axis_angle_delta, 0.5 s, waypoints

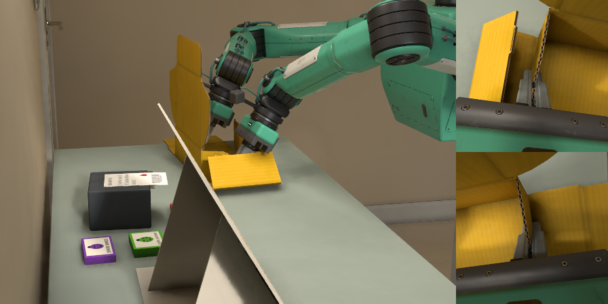R 639 -113 18, 44 2 -90, 4 -100 0, 2. L 615 122 22, 54 3 -84, 5 -100 0, 3. Base. Camera 1025 1624 495, -25 -93 -26, -97 26 0

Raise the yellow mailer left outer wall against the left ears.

right position: 0.1 0.0 -0.1; rotation: -0.07 0.80 -0.60 0.7; gripper: 3.7
left position: 0.0 0.1 -0.7; rotation: 0.09 -0.99 0.14 1.1; gripper: 0.0
base: 0.0 0.0 0.0
